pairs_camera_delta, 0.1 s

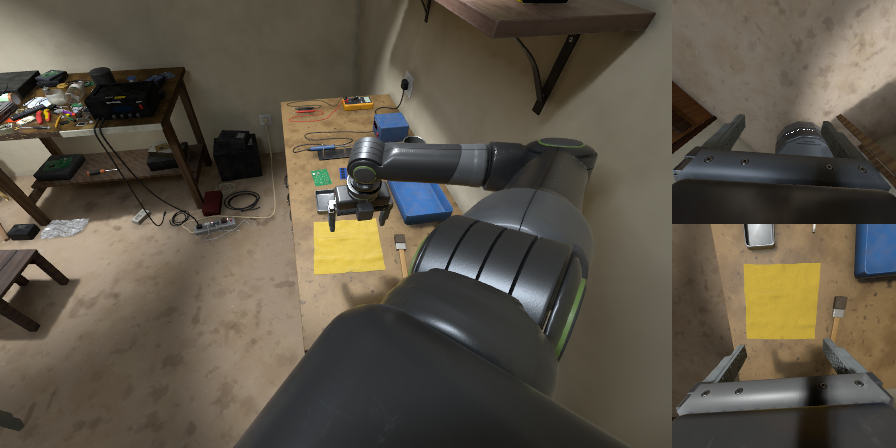R 51 -2 745, -4 54 84, 99 -12 12, 110. L -614 397 532, 0 68 73, 58 -59 55, 110. Head -54 47. Camera 719, 0 -68 -73

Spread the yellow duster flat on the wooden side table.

done
